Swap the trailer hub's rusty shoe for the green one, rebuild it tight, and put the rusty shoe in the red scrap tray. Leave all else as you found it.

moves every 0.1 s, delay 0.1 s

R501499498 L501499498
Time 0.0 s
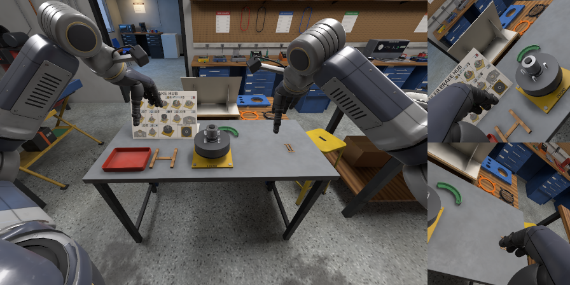C538 R548566362500600500528500596096t515488623i521606624m504606625r487607622l472604602e593552290 L452560362500600500472500404096t515512623i521394624m504394625r487393622l472396602e393556302 E516538

R501497498 L501496498
R501490498e499491501 L501489498e501491501
R501482499e499483501 L501482498e501482501
R501477498e499479501 L501477498e501478501
R500477498e499479501 L501477498e501479502
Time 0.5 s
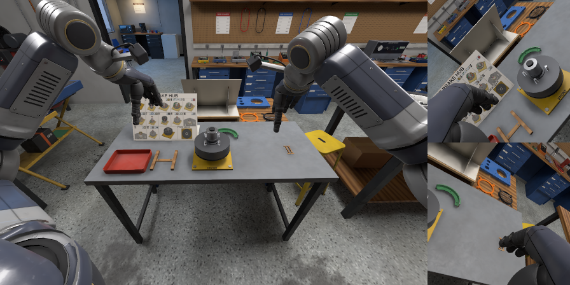C538 R549566362500600500528500596096t515488623i521606624m504606625r487607622l472604602e593553290 L452559362500600500472500404096t515512623i521394624m504394625r487393622l472396602e393557302 E516538

R500480498e500480500 L501479498e501480501
R501487499e501485500 L500486499e500486500
hold
hold
R501499498
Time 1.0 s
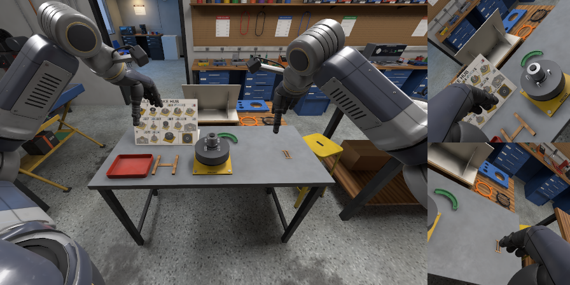C538 R548567362500600500528500596096t515488623i521606624m504606625r487607622l472604602e593552290 L452560362500600500472500404096t515512623i521394624m504394625r487393622l472396602e393556302 E516538

hold
hold
hold
Le506511510
Le512519518
L502500499e512520517
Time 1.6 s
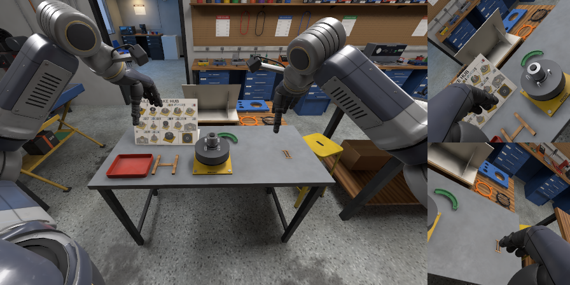C538 R548566362500600500528500596096t515488623i521606624m504606625r487607622l472604602e593552290 L452560362500600500472500404096t515512623i521394624m504394625r487393622l472396602e394558304 E516538

Le510511512
hold
hold
hold
hold
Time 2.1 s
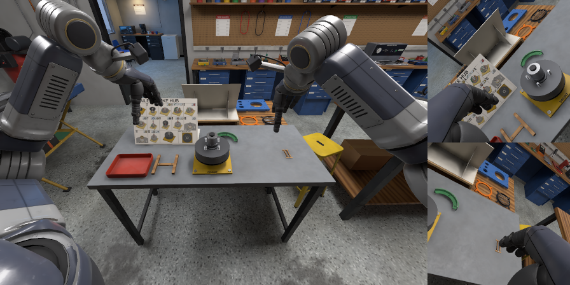C538 R548566362500600500528500596096t515488623i521606624m504606625r487607622l472604602e593551290 L452559362500600500472500404096t515512623i521394624m504394625r487393622l472396602e398563308 E516538

hold
B503499501
B508498504
B514496507
B521495509
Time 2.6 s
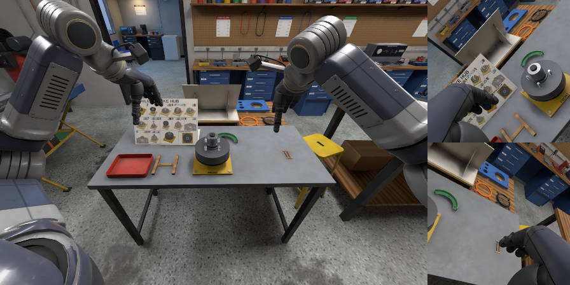C538 R549565362500600500528500596096t515488623i521606624m504606625r487607622l472604602e594552292 L452559363500600500472500404096t515512623i521394624m504394625r487393622l472396602e399563310 E516538

B528493512
B533492515
B538491517
B543490519
B546489521
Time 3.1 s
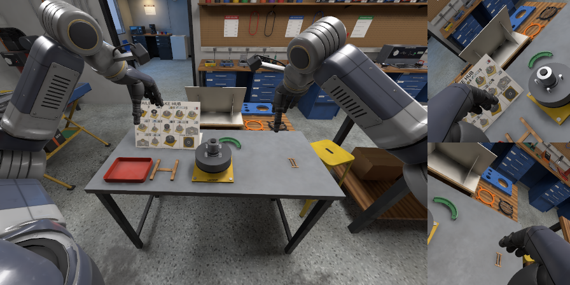C538 R549566363500600500528500596096t515488623i521606624m504606625r487607622l472604602e593552290 L452559363500600500472500404096t515512623i521394624m504394625r487393622l472396602e398563309 E516538

B549488523
B552488523
B553488524
B554487524
B554487524
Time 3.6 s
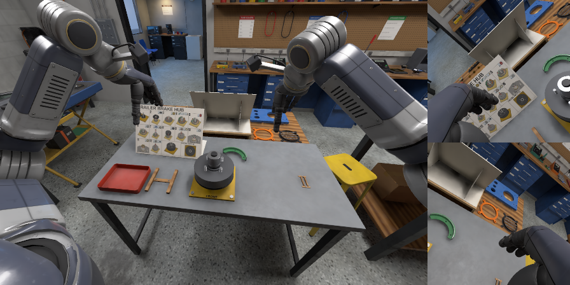C538 R548566362500600500528500596096t515488623i521606624m504606625r487607622l472604602e594552294 L452559363500600500472500404096t515512623i521394624m504394625r487393622l472396602e398563310 E516538

B552488524
B550488523
B548488522
B545489520
B540491518
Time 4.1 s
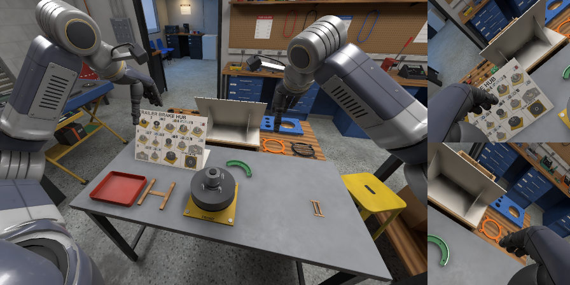C538 R548566362500600500528500596096t515488623i521606624m504606625r487607622l472604602e593551290 L452559362500600500472500404096t515512623i521394624m504394625r487393622l472396602e397563308 E516538

B535492516
B530492514
B525493511
B518496508
B512498505
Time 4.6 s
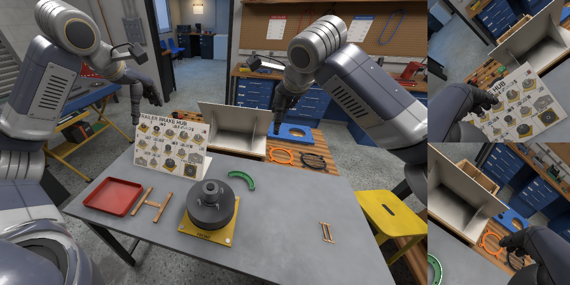C538 R548566361500600500528500596096t515488623i521606624m504606625r487607622l472604602e593551290 L452559362500600500472500404096t515512623i521394624m504394625r487393622l472396602e397563308 E516538

hold
hold
hold
hold
hold
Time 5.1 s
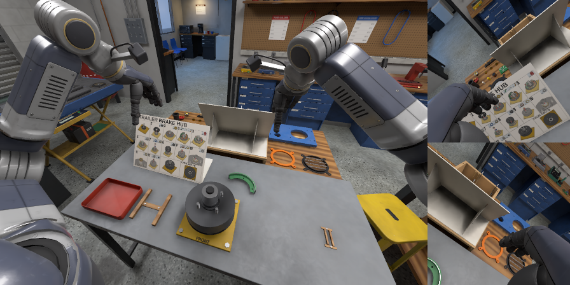C538 R548565362500600500528500596096t515488623i521606624m504606625r487607622l472604602e593551290 L452559362500600500472500404096t515512623i521394624m504394625r487393622l472396602e398563308 E516538

hold
hold
hold
hold
hold
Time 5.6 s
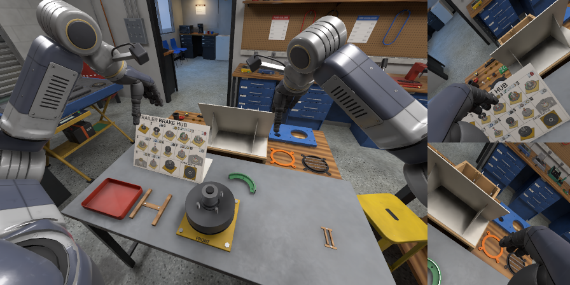C538 R548566362500600500528500596096t515488623i521606624m504606625r487607622l472604602e593551290 L452559362500600500472500404096t515512623i521394624m504394625r487393622l472396602e398563308 E516538

hold
E487510
R501500499 E464527
E443542
E438545
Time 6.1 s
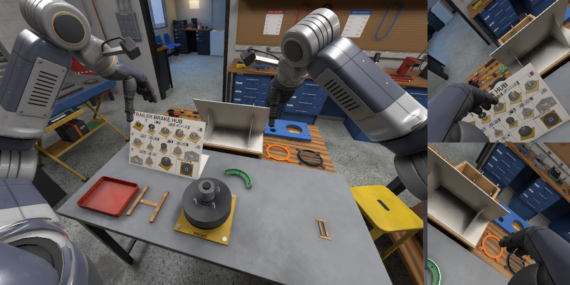C542 R537564366500600500520500598096t515488623i521606624m504606625r487607622l472604602e587550298 L441558358500600500480500402096t515512623i521394624m504394625r487393622l472396602e391562299 E511542

E455532
hold
hold
hold
hold
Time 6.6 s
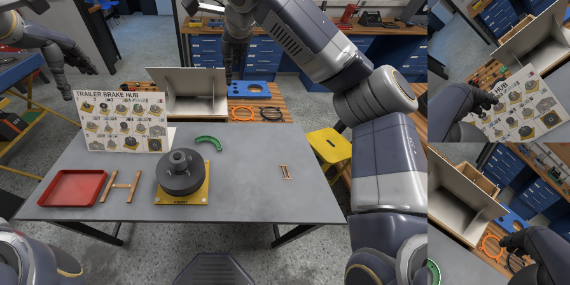C549 R511562372500600500501500600096t515488623i521606624m504606625r487607622l472604602e573548315 L418556346500600500499500400096t515512623i521394624m504394625r487393622l472396602e381559279 E500550

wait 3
Rr500499500
Ri501500500m501500500r500482501l500495503
Ri502500500r501452490l503467506
Ri502500500m502500500r502438461l507440489
Rr502458450l507444460
Rr501484463l502472455
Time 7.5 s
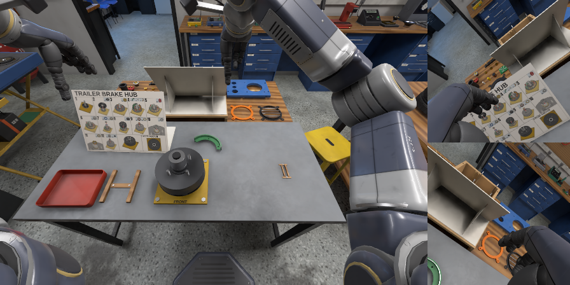C550 R510562372500600500500500600096t515488623i523605624m505606625r488556609l476567607e573548315 L418556346500600500500500400096t515512623i521394624m504394625r487393622l472396602e380559278 E500550

Rr501498481
Rl500502491
R501500498t500503501i500494501m500497500r500500495l501500496 L501500498
R496505494500501500500t500511501i500487501m500488500 L499507495e496503492
R489512489500502500500t500512501i501493501m500488500 L496517492e493510486
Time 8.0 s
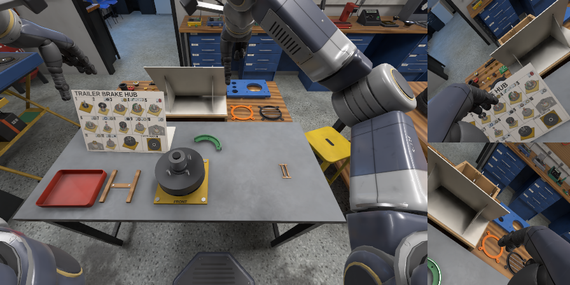C550 R510562372500600500500500600096t515488623i523604625m506606625r490540567l478539562e573548315 L418556346500600500500500400096t515512623i521394624m504394625r487393622l472396602e380559278 E500550

R481520483500502500500t500505500i501496500m500495500 L493528487
R474526478500503500500t500504500i500497500m500496500 L490537483
R471530475500504500500t500509501i500494500m500495500r500500499l500500499 L488541481
R472530475500504500500t500503500i500499500m500498500r501500500 L488541481e497537471
R473530475500504500500 L489542481e500536469
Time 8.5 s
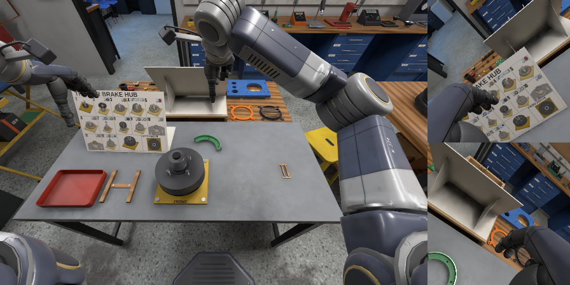C550 R499574363500600500506500600076t515502625i524592626m506593625r490540566l479539560e567554317 L413573339500600500500500400096t515512623i521394624m504394625r487393622l472396602e377574267 E500550

R473530475500504500500i500501500m500501500r500500501 L490541481e504537469
R472530476500504500500 L490541481e509538469
R472530475500504500500t500499500 L489542482e512536467
R472530475500504501500 L489541482
R472529476500504501500 L490539482
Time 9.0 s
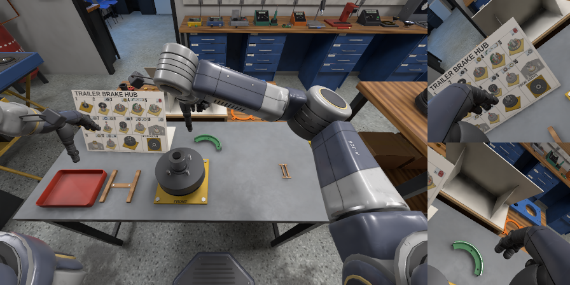C550 R481593348500600500515500599076t515502624i524592626m506593625r490540566l478539559e551563320 L406599328501600500500500400096t515512623i521394624m504394625r487393622l472396602e382599244 E500550

R473529476500504500500e469512497 L492532485500500501500
R474529477500504500500e471510496 L495523489
R482527483e479512496 L498512494
R491522491500501500500e489513497 L500503497
R498512496e497505499
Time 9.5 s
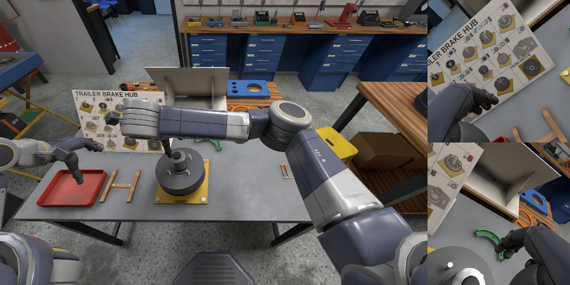C549 R468608338500600500521500598076t515501624i524592626m506593625r490540566l478539559e540569318 L402613323500600500500500400096t515512623i521394624m504394625r487393622l472396602e389608236 E500550

R501504498e500501500
hold
hold
hold
hold
R502499499
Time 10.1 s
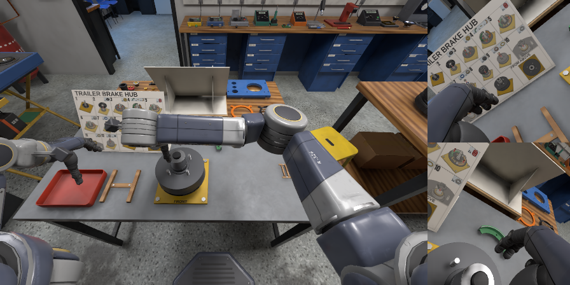C549 R467611337500600500521500598076t515501624i524592626m506593625r490540566l478539559e539570318 L402613323500600500500500400096t515512623i521394624m504394625r487393622l472396602e389608236 E500550

L502499498
hold
hold
hold
R501508499
R501518500
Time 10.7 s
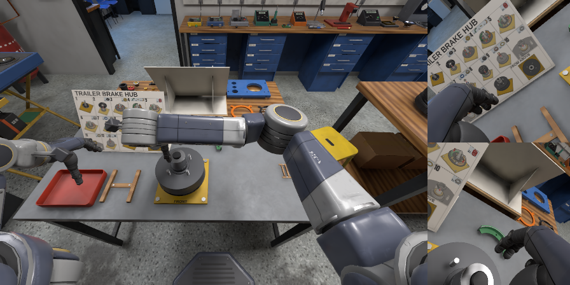C549 R467613337500600500521500598076t515501624i524592626m506593625r490540566l478539559e539571318 L402612322500600500500500400096t515512623i521394624m504394625r487393622l472396602e389608236 E500550

R501528501
R501533502
R501529501e502512498
R500521500
R501511499
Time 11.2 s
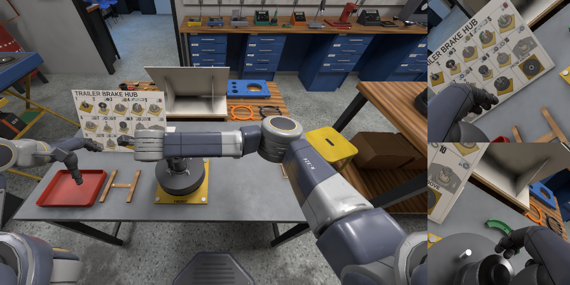C550 R467627338500600500521500598076t515501624i524592626m506593625r490540566l478539559e540578317 L402613322500600500500500400096t515512623i521394624m504394625r487393622l472396602e389608236 E500550

R501503499
L501499499
R501499499t500504500i500497500m500496500
Rt500505500i500496500m500495500
Rt500505500i500496500m500495500
Rt500505500i500496500m500495500
